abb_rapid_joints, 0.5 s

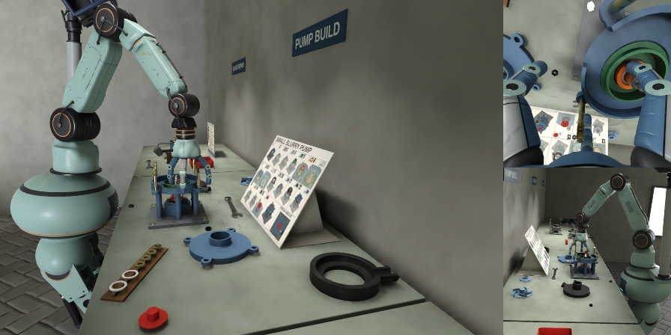R joints 34 21 117 5 38 -113, 353 -237 982, 1 0 -100, 26 97 0, 127, tips 0 -72 146, 61 36 147, -62 36 147. Torso joints 312. Base. Camera 283 -1247 1258, 27 94 -22, 96 -27 1
MoveAbsJ [33.7,20.8,117.4,5.1,37.5,-112.7], vmax, fine, tool0;
g_MoveTo 126.9;
Set_thumb [0.0,-71.7,146.3];
Set_index [61.5,35.5,147.0];
Set_middle [-62.0,35.7,146.6];
Set_torso [312.0];
Set_base [0.0,0.0,0.0];

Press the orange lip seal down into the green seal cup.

MoveAbsJ [30.7,25.7,111.2,4.4,38.6,-109.1], vmax, fine, tool0;
g_MoveTo 126.8;
Set_thumb [0.0,-72.1,146.7];
Set_index [62.3,35.4,146.9];
Set_middle [-62.1,35.6,146.5];
Set_base [-0.1,-0.2,0.0];
